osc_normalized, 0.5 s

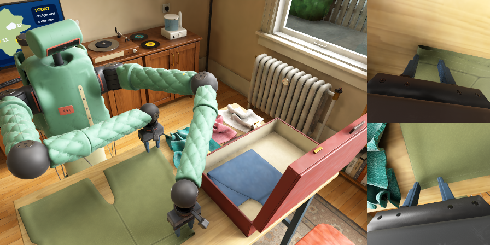R 462 243 28, 0 1 -100, 0 -100 -1, 44. L 895 134 27, 0 0 -100, 0 -100 0, 46. Base. Camera 1316 -160 939, -64 44 -63, 56 83 1

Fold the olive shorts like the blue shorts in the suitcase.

[0.003, 0.002, -0.036, 0.000, 0.000, 0.000, 0.20, 0.001, -0.002, -0.043, 0.000, 0.000, 0.000, 0.15, 0.000, 0.000, 0.000]
